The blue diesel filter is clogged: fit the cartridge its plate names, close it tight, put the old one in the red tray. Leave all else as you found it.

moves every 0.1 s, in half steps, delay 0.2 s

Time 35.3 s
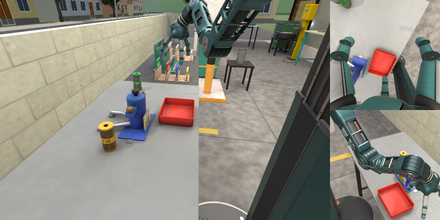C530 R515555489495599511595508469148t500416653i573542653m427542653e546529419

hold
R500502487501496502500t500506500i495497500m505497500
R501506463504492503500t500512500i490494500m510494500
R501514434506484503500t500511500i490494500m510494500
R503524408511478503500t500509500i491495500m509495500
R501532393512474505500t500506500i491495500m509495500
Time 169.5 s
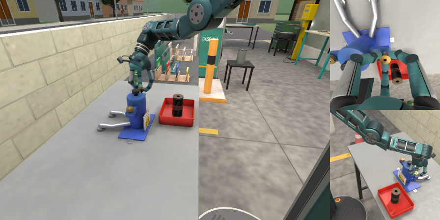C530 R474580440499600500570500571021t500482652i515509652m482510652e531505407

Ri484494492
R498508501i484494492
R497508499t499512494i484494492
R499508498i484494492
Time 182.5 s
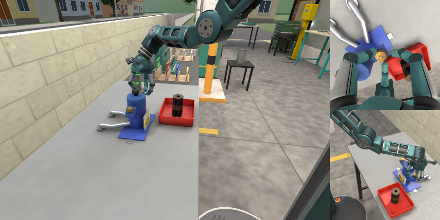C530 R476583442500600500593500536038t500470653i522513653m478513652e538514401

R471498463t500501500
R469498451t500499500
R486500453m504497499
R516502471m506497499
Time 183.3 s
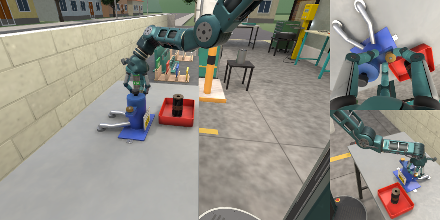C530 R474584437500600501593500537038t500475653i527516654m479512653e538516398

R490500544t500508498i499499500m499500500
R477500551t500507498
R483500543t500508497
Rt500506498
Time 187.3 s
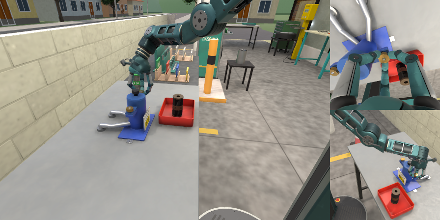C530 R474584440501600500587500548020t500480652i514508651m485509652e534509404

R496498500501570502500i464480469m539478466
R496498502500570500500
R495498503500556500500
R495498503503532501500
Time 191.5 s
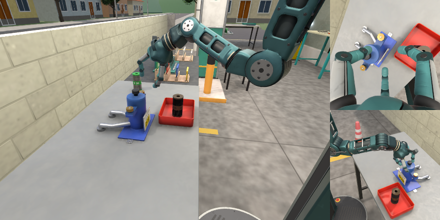C530 R488563429468591525593535491070t500457653i537521652m463522652e569534369

hold
hold
hold
hold
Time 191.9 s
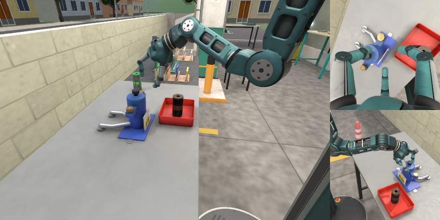C530 R488564429468591525593535491070t500457653i537521652m463522652e569534369

done
